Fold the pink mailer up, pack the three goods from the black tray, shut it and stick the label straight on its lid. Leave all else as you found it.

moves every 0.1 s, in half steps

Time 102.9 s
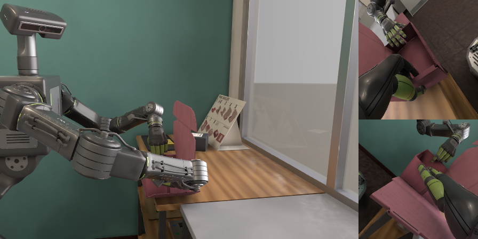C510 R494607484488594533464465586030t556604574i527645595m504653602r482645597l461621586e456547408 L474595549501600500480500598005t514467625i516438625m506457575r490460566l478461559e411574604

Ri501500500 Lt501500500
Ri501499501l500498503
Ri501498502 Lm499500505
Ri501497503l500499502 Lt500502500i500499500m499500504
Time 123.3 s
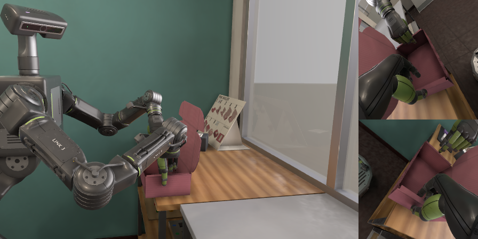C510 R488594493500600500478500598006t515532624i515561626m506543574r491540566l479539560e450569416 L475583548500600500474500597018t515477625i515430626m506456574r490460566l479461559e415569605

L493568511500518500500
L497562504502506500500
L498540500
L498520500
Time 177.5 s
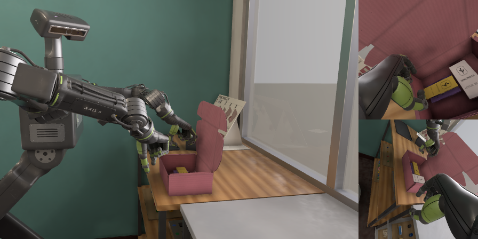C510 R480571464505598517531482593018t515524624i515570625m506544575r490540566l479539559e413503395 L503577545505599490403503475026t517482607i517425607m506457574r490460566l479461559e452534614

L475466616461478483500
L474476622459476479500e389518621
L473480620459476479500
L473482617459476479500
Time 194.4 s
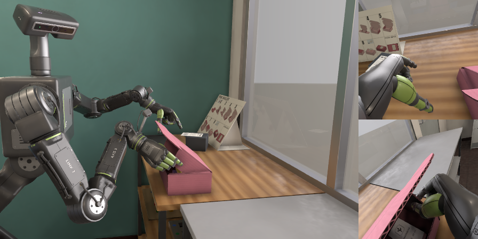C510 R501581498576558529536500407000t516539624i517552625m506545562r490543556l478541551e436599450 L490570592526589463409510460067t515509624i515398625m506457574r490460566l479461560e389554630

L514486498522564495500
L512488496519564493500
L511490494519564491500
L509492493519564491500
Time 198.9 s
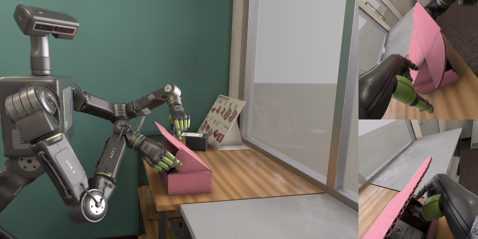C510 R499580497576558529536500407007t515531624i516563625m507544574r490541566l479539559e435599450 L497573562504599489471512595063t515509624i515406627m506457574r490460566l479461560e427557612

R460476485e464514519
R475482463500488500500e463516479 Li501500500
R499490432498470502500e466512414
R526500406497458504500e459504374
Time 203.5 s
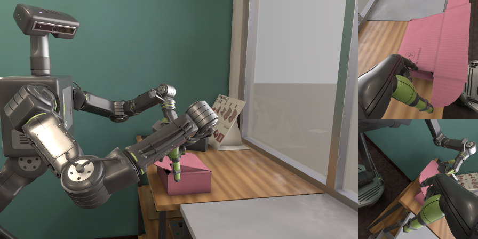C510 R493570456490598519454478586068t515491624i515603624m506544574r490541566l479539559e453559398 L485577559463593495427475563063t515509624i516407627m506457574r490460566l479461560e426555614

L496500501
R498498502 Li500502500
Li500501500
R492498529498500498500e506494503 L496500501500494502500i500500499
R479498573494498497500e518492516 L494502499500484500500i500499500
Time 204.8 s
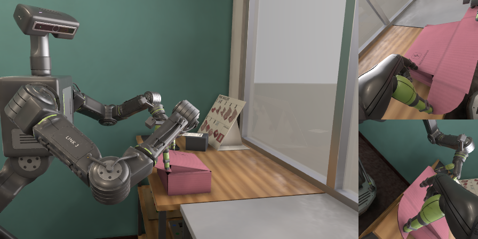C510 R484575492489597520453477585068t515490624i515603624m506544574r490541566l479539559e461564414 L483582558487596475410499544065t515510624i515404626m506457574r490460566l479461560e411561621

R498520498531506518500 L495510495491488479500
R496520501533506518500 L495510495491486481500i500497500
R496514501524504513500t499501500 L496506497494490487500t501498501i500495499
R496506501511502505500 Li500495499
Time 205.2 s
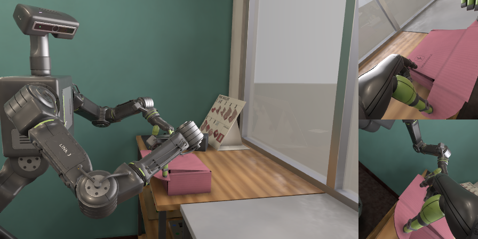C510 R484578493480590540460455580068t515490624i515603624m506544574r490541566l479539559e454572411 L483584557500595470408512537067t514510624i515399625m506457574r490460566l479461560e402564623

hold
L500498498
hold
hold
hold
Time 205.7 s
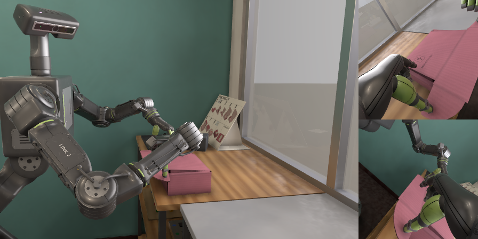C510 R484578493480590540460455580068t515490624i515603624m506544574r490541566l479539559e454572411 L483584557500595470408512537067t515509624i515397625m506457574r490460566l479461560e402564623

R498498498
Rt500501500
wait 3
Rt501501500 Lt501499500
hold
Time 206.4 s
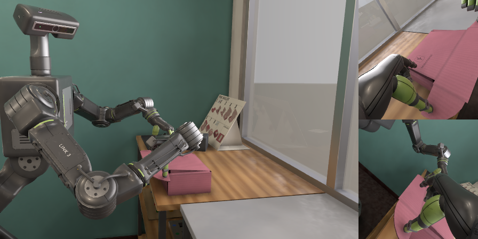C510 R484578493480590540460455580068t515491623i515603624m506544574r490541566l479539559e454572411 L483584557500595470408512537067t515509624i515397625m506457574r490460566l479461560e402564623

R498502498500498500500t501502500 L500496500503500504500
R496510499498494498500t501504500 L502492500506504513500
R496516499496492499500 L504488499507508519500
R496518499500492500500t501503501 L504486501509508523500t500501500
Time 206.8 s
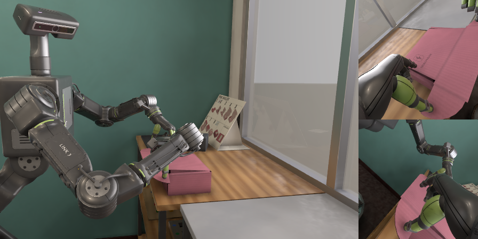C510 R483580493479590538457457579065t515493623i515603624m506544574r490541566l479539559e454572412 L484583557493596473408505539066t516508624i515397625m506457574r490460566l479461560e407562621

R494516499506494503500t501502501 L504486501511508523500
R496514501513496508500 L504484499511508521500
R496510501515498510500 L502486500508508517500
Rt501500500 L500492500503504510500
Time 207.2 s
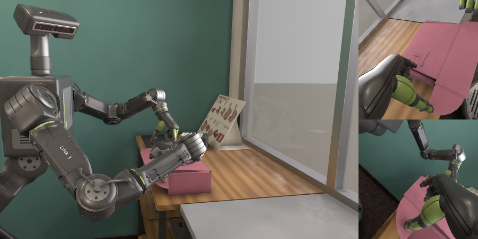C510 R483583493474586544456449574063t515495624i515603624m506544574r490541566l479539559e453575413 L484580558475595482412485545068t516510624i515397625m506457574r490460566l479461560e418559618

R498500500
hold
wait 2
L498498500
hold
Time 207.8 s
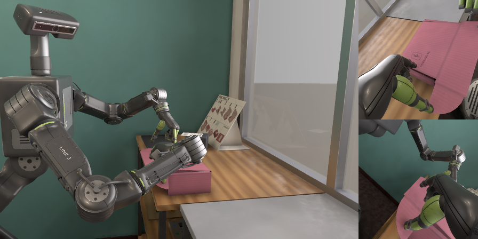C510 R483583493473586544456448574063t516495624i515603624m506544574r490541566l479539559e452575413 L484580558473595482412484545068t516510624i515397625m506457574r490460566l479461560e418559618

hold
R495504509506500503500
R492508515511500507500
R490506519509502505500
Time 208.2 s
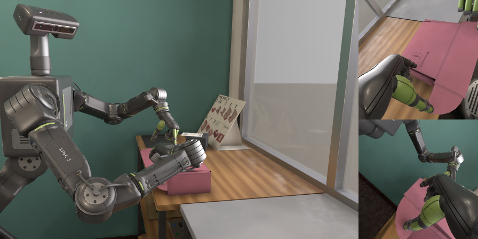C510 R482584495471583548458444571064t516494624i515603624m506544574r490541566l479539559e452577415 L484580558473595482412484545068t516510624i515397625m506457574r490460566l479461560e418559618

R492502519
R494500513
hold
Rt499501500
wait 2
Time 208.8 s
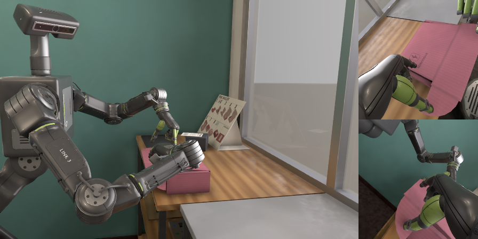C510 R481585498471582549459443571064t516494624i515603624m506544574r490541566l479539559e451578416 L484580558473595482412484545068t516510624i515397625m506457574r490460566l479461560e418559618

Rt498501500
hold
hold
hold
Rt498501500
hold
hold
hold
hold
Rt498501500
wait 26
Rt499501500
hold
hold
Rt499500500
hold
hold
hold
L487492508501518478500
L476488517500534456500
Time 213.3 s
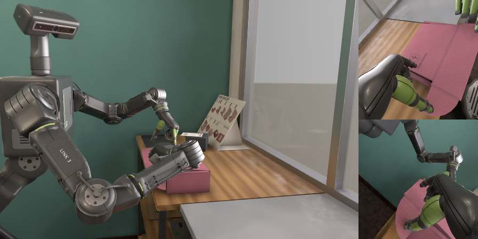C510 R481585498471582549459443571064t515494624i515603624m506544574r490541566l479539559e451578416 L484579558475595482413486547068t516510624i515397625m506457574r490460566l479461560e416559619

R496498501500498500500 L471488524497538446500
L471492524493536446500
L473498524483528446500
Rt500501500 L473506522471520447500
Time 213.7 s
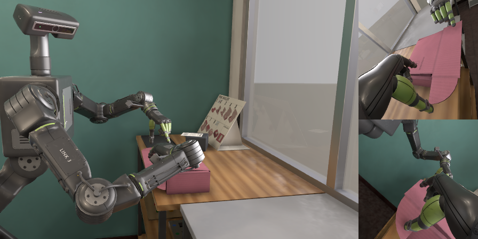C510 R481585498471582549458443571064t515494624i515603624m506544574r490541566l479539559e451578416 L479578563514596477433526569068t516510624i515397625m506457574r490460566l479461560e395560627

R500498500 L476510519463510452500e391500512
L482514516460502457500e412526489
L489516508463498463500
L491518493466498470500
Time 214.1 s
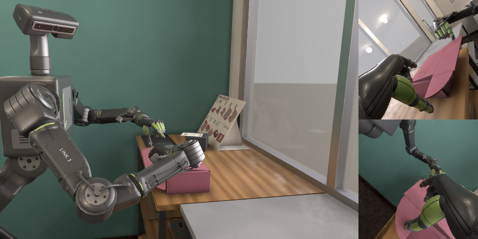C510 R481585498471582549458443571064t516495624i515603624m506544574r490541566l479539559e452578416 L476580566542577451450564558068t516510624i515397625m506457574r490460566l479461560e375566625

L497512476475500481500
L504506465
R498492500502504500500 L506494471498500498500
R500484500502508502500 L504478487
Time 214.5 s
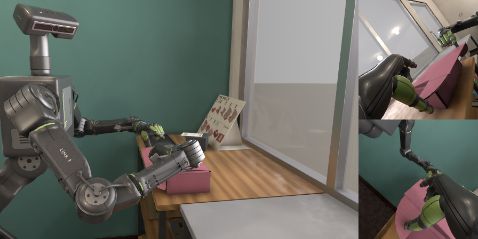C510 R481584498471582550459443571064t516495624i515603624m506544574r490541566l479539559e451578416 L477581560549567444456574550069t515511623i515397625m506457574r490460566l479461560e373576619

R498478500502510502500 L503470496
R498476500504512501500 L504468497t500498501
R498476500504512501500e494496483 L502468498
R500478500504512501500 L502468500t500497501
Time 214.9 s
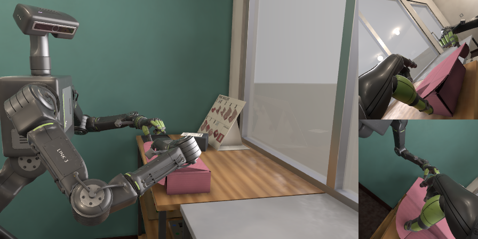C510 R482579498475581553466441573064t515495624i515603624m506544574r490541566l479539559e450578413 L478574560548567444456574550069t515511623i515397625m506457574r490460566l479461560e375573621

R498484500t501500500 L500476512e502484512
L493490527t501497501e491490505
L494490531504500503500e491482511
L499478524509500507500t500501500e505460524
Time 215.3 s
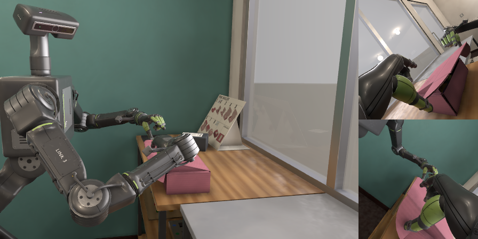C510 R482577498476580555468440573064t515494623i515603624m506544574r490541566l479539559e449577412 L477571565548568444455573551066t515508624i515397625m506457574r490460566l479461560e375569624

L507466507514500512500
R500498498 L513462488518500516500
R500498498500502500500 L515472474518500516500
Rt500501500 L515488464516500514500
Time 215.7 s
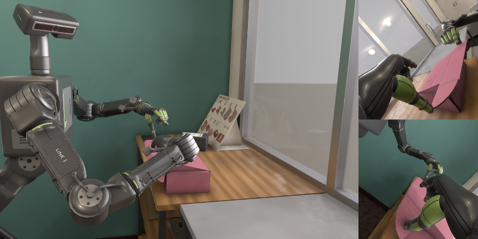C510 R482577498476580555469440574064t516494623i515603624m506544574r490541566l479539559e449577412 L480565564540579453449561560067t515509624i515397625m506457574r490460566l479461560e382557630

L510498470511500509500
hold
hold
hold
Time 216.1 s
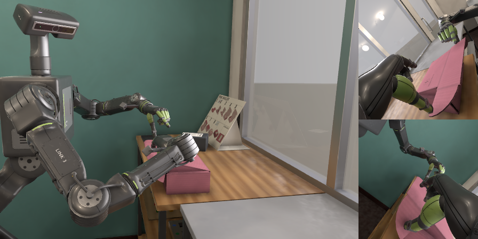C510 R482577498477580555469440574063t516495623i515603624m506544574r490541566l479539559e449577411 L481566560536583458446556563067t515509624i515397625m506457574r490460566l479461560e387556630

hold
hold
hold
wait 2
L504508499503494504500
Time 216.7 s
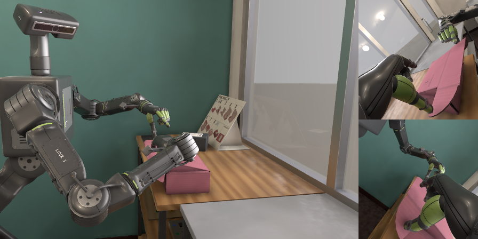C510 R482577498477580555469440574063t516495623i515603624m506544574r490541566l479539559e449577411 L481566560537583458446556563067t515509624i515397625m506457574r490460566l479461560e387556630

R498500500 L512520500507490507500
L512524500509488509500
R498500500t499500500 L510526499509486511500
R496500501 L506528497510484513500
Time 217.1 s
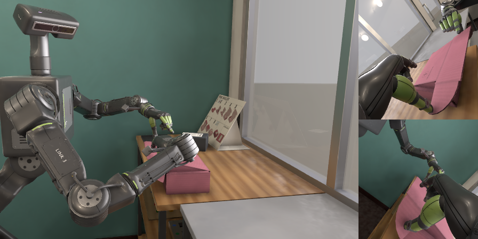C510 R482578498477580555469440574063t516495623i515603624m506544574r490541566l479539559e449577412 L484572561533588467435547560068t515510624i515397625m506457574r490460566l479461560e389556629

R496500501500502500500 L503530496510482515500
L503528496505482520500
L505522495499484524500
R498500500 L506520497496486529500
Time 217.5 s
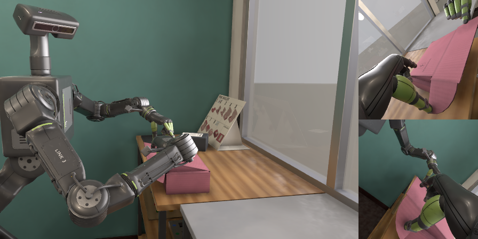C510 R482578499477580555470440574064t515494623i515603624m506544574r490541566l479539559e449578411 L485578560524593473423535554067t514509624i515397625m506457574r490460566l479461560e394558628

L506520497494486531500
L506518497494486529500t502501500
R496498501502502500500t501500500 L505518495493484525500
R496500501 L503518494492480513500t503501500
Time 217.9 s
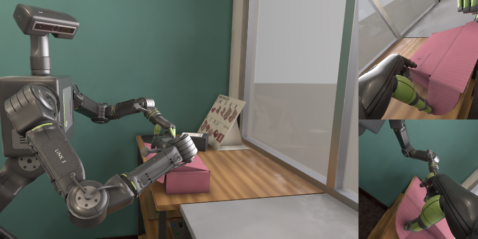C510 R482578499478580556470440574064t515494623i515603624m506544574r490541566l479539559e448578411 L486583560505595470411518542068t514510624i515397625m506457574r490460566l479461560e400560625

L499516492490478499500t503500500
L497508492493486495500
L497500496t503499500
hold
Lt503499501
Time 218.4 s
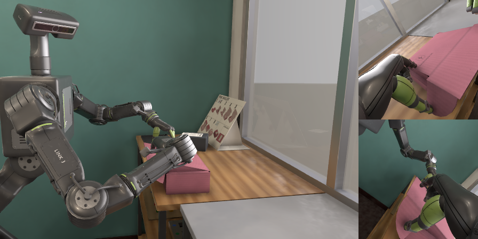C510 R481578499478580556470440574064t515494623i515603624m506544574r490541566l479539559e448578411 L486585558509594467408521533068t515510623i515397625m506457574r490460566l479461560e398562625

hold
Lt502498501
Rt501500500
R498500500498500500500 L498500498500496500500
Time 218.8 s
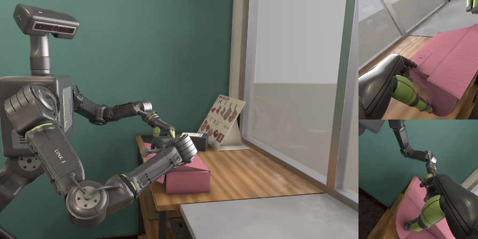C510 R481578499478580556470440574064t516494623i515603624m506544574r490541566l479539559e448578411 L486585558509594467408521533068t516510624i515397625m506457574r490460566l479461560e398562625

R495508505496498499500t502500500 L499504492499484496500
R493514511494496497500 L500506486499474494500t501498501
R492512517496496497500 L502506484499472494500
R494506519 L502506484499472496500
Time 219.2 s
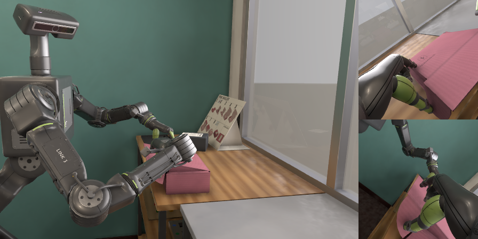C510 R481581501478582552468443576064t517494623i515603624m506544574r490541566l479539559e449578413 L487586557517593469405524519068t515510624i516397625m506457574r490460566l479461560e397565624

R494502519500498500500 L502504484500470498500i499500500e512528480
R496500515 L502502486500472498500
R497500506t500501500
hold
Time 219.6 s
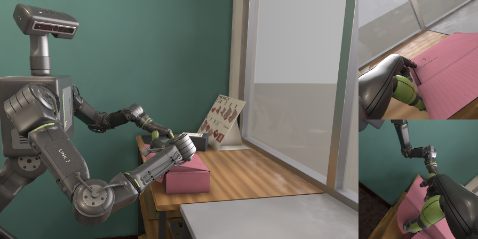C510 R480581504477583552467444576065t518493623i515603624m506544574r490541566l479539559e450579415 L487587554524593472403526502067t515509624i515397625m506457574r490460566l479461560e399570620

hold
R498498500 L500500498
hold
hold
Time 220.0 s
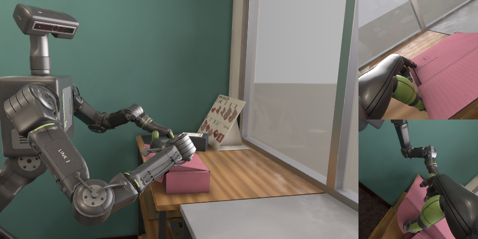C510 R480581504477583552467443576064t517494623i515603624m506544574r490541566l479539559e450579415 L487587554524593472403526502067t515509624i515397625m506457574r490460566l479461560e399570620

R499498492 L497500504500510500500
R500500486t499501500 L495500509500520500500
R501506490498496500500 L497504508499514496500
R499512496498494498500 L496508503499504492500t501500500i500502501
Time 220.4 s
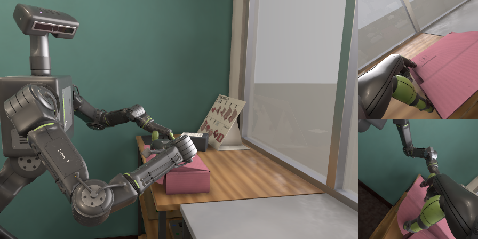C510 R480582502476583551466444576064t517494623i515603624m506544574r490541566l479539559e450579414 L487587555523593469404527511067t516509624i515396624m506457574r490460566l479461560e397567622

R498514500498494498500 L496512501499502492500
R496514501498494498500 L496510499499500492500
R497508504 L497506496499496494500
R497502508 L499502494500490498500i500503501
